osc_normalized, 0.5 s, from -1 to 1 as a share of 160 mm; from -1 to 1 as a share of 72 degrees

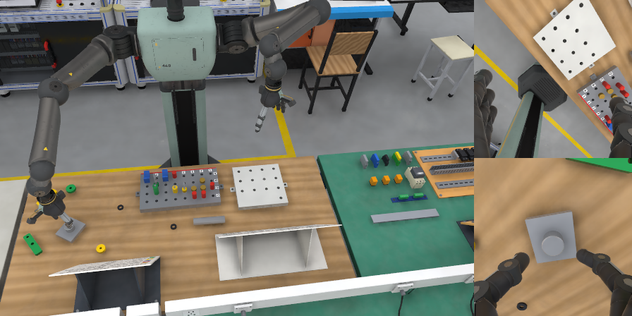R 627 -493 96, -1 1 -100, -61 -79 0, 53, tips 0 -36 145, 23 103 129, 0 34 147, -23 103 129. L 405 328 354, 0 0 -100, 72 -69 0, 126, tips 0 76 145, 23 -74 147, 0 -74 147, -23 -74 147. Base. Camera 1440 22 1379, -63 12 -77, 13 99 4

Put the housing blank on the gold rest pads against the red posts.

[-0.003, -0.003, -0.016, 0.000, 0.000, 0.000, 0.14, 0.000, 0.000, 0.000, 0.000, 0.000, 0.000, 0.000, 0.000, 0.000, 0.000, 0.000, 0.000, -0.003, -0.001, 0.001, 0.000, 0.000, 0.000, -1.00, 0.000, 0.000, 0.000, 0.000, 0.000, 0.000, 0.000, 0.000, 0.000, 0.000, 0.000, 0.000, 0.000, 0.000, 0.000]
